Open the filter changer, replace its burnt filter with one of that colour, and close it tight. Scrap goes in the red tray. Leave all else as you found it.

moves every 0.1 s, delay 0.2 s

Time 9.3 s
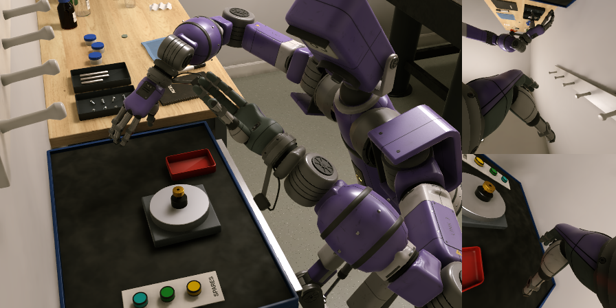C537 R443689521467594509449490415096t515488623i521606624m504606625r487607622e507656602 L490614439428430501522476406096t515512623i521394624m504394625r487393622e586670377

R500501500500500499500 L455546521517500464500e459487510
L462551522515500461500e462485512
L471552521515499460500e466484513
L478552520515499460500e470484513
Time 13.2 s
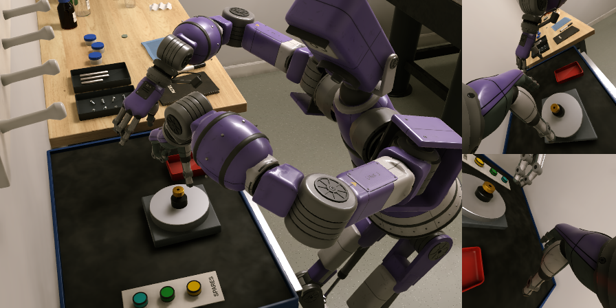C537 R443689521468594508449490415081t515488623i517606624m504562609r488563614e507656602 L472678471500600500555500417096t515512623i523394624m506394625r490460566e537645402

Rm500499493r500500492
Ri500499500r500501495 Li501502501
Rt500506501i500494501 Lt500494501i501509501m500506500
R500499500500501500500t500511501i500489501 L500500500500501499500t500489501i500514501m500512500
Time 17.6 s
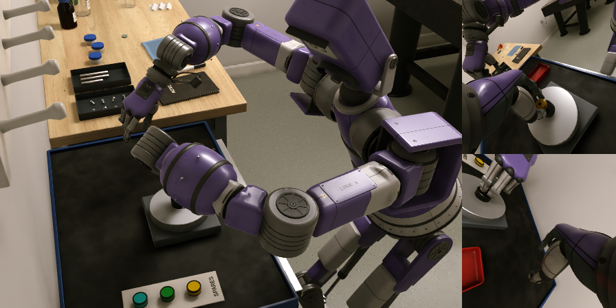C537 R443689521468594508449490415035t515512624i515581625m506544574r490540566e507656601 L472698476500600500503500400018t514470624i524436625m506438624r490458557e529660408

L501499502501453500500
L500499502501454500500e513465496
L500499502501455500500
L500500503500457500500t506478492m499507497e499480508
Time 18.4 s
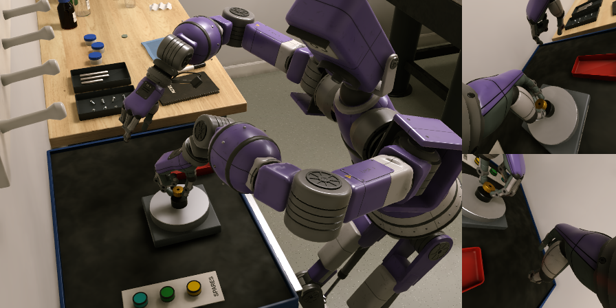C537 R443689521468594509449490415035t515512624i515581625m506544574r490540566e507656601 L472698475501600500596499471018t513469624i524436625m505438624r490457556e535644404

L499499502500442501500
L499499502499442500500e478488551
L499499502499447500500t504487496i499506498m500505498
L499499502499458500500t501498500i500501500m500501500
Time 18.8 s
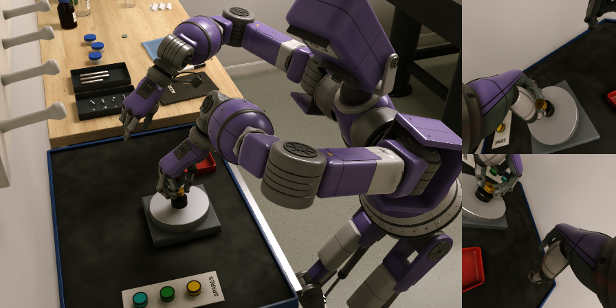C537 R443689521468594509449490415035t515512624i515581625m506544574r490540566e507655601 L472698476500600501586499550018t514469623i524436625m505438624r490457556e526639420

L499499501500473500500t500501500i500499500m500499500e492502522
L499499501500487501500t500502500i500499500m500499500
Lt500502500i500498500m500499500
Lm500499500
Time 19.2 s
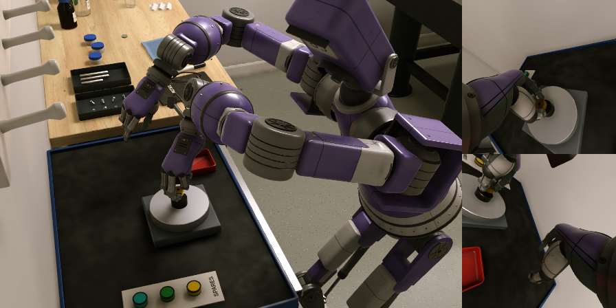C537 R443689521468594509449490415035t515512624i515581625m506544574r490540566e507656601 L472698476501600501542499591020t513471624i524435625m505436624r490457556e521638435

hold
L500500500500504500500m500500499
L500500500500513500500i500501500m500500499
L500500499500526500500
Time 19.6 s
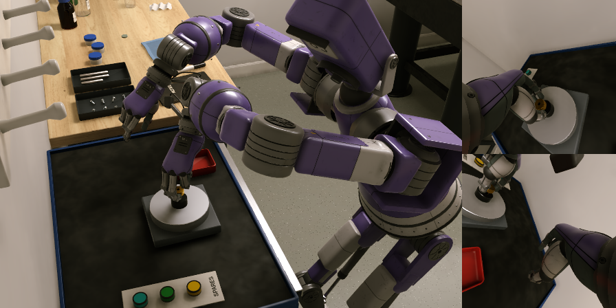C537 R443689521468594509449490415035t515512624i515581625m506544574r490540566e507656601 L472698476500600501539500592024t513472624i524433625m505434625r490457556e520638436

L500500499500542500500e514496467
L500500499500552500500
L500500500500556500500t501501500e522506454
L500501500500557500500
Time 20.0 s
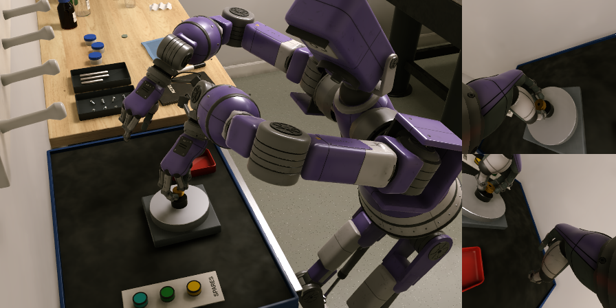C537 R443689521468594508449490415035t515512624i515581625m506544574r490540566e507655602 L472698476500600500577500564024t513472624i524434625m505434624r490457556e526637423

L500500500501557500500e525515457
L500499499501555500500t500501500m500500501r500501502
L500500499501551500500t500501500i500499500m501499501r500501505
L499500499501547500500t501501500i500498500r500502506
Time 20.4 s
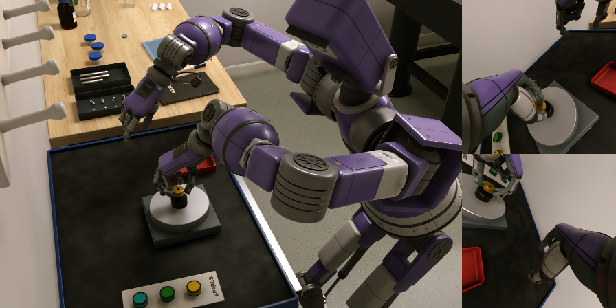C537 R443689521468594508449490415035t515512624i515581625m506544574r490540566e507656602 L472698476500600500600500497025t514473624i524434625m505434624r490457556e533641409

L499500499501546500500m501498500r500501506
L499500499501545501500m500499500r500501505
L499500500500547501500t500496501i500504501m500503501r500500504e487535507
L500501500500550500500
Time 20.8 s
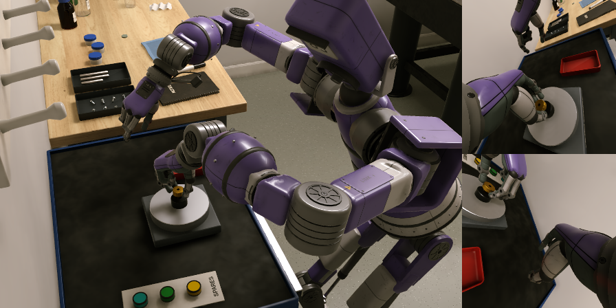C537 R443689521468594508449490415035t515512624i515581625m506544574r490540566e507656601 L472698476501600500573500432027t515474624i524432625m506433625r490459562e536650401

L500501500500549500500t500496500i500505500m500504500
L500501500500540500500t500498499i500502499m500500499
L500500501500525500500t501493498i499504499m500502499r500500499
L500500500499501500500t501486496i499506498m500505498r500500497
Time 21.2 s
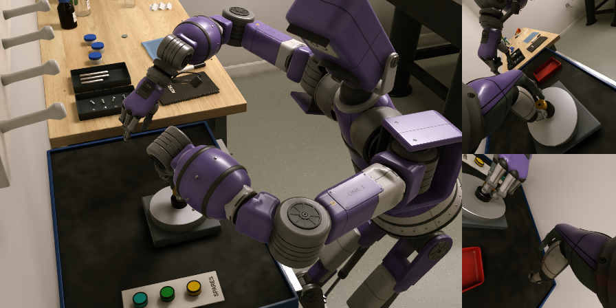C537 R443689521468594509449490415035t515512624i515581625m506544574r490540566e507655601 L472698476500600501512501401022t515472625i524436626m506435625r490459566e529662407

L500500500498480500500t501481495i499508498m500507498
L500500500498462500500r500500497e520488475
L499500500499451501500i499508498m500506498r500500497
L500500500500450501500
